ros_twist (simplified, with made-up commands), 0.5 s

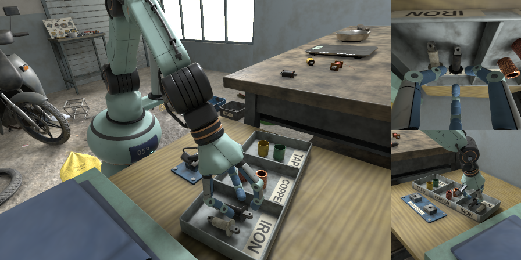R 619 -139 49, 43 7 -90, 31 92 22, 41, tips 0 -30 146, 24 14 146, -25 14 146. Base. Camera 805 -426 407, -64 61 -48, 72 69 -8

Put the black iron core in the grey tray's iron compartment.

twist: {linear: {x: -0.004, y: -0.001, z: 0.085}, angular: {x: -0.01, y: 0.17, z: 0.00}}
gripper: {position: 0.077}
thumb: {thumb_x: 0.000, thumb_y: -0.036, thumb_z: 0.000}
index: {index_x: 0.029, index_y: 0.018, index_z: 0.000}
middle: {middle_x: -0.029, middle_y: 0.018, middle_z: 0.000}
cmd_vel: {linear: {x: 0.000, y: 0.000}, angular: {z: 0.000}}
